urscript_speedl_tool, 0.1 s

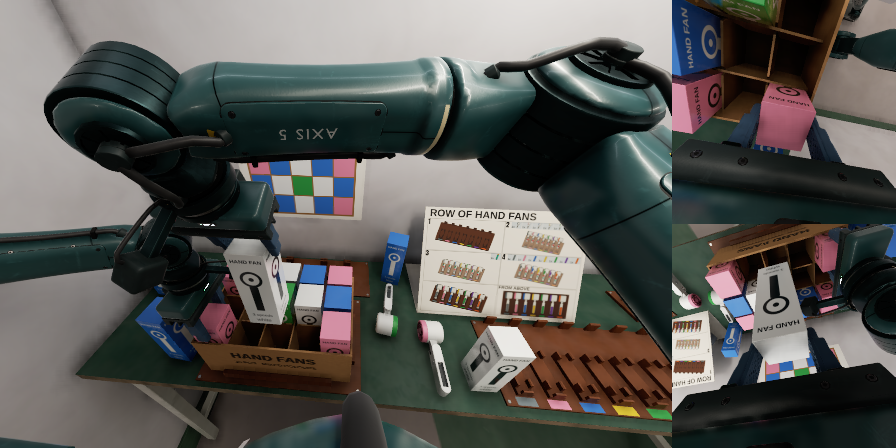R -121 218 245, 4 91 41, -100 0 8, 55. L -250 424 252, 0 100 0, -8 0 -100, 56. Base. Head 5 36. Camera 577, 0 59 81, 100 0 0

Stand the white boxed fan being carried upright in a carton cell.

speedl(in_tool([0.038, 0.000, 0.060, 0.00, 0.00, 0.00]), a=5) # right
rq_move(135) # right
speedl(in_tool([0.000, 0.000, 0.000, 0.00, 0.00, 0.00]), a=5) # left
rq_move(133) # left
set_base([0.000, 0.000, 0.00])
set_head([0.00, 0.00])
